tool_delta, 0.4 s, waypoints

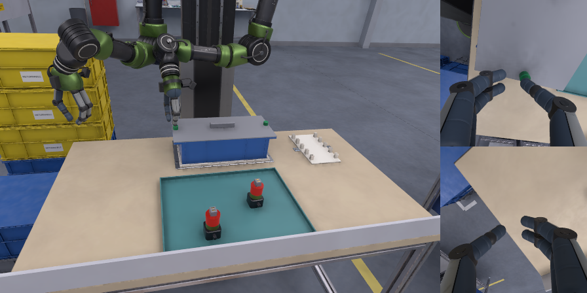R -409 370 743, 0 100 0, 96 0 -26, 22, tips 0 -20 145, 12 19 147, -12 19 147. L -141 426 876, 1 100 -4, 38 -5 -92, 21, tips 0 19 146, 12 -19 147, -12 -20 147. Base. Camera 561, 3 52 86, 100 -5 0

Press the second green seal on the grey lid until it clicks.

R497500501500500500500t500500500i500500500m500500500 L496501481501499501533t500522501i500491500m500492500 B500500500
